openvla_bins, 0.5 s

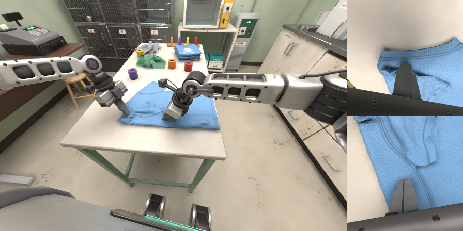R -35 7 494, -46 47 75, 29 -72 63, 0. L -208 -16 507, 32 72 62, 39 -69 61, 0. Base. Head 11 49. Camera 1235, 0 -66 -75

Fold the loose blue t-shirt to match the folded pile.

128 128 128 128 128 128 12 109 99 126 128 128 128 0 128 128 128 128 128
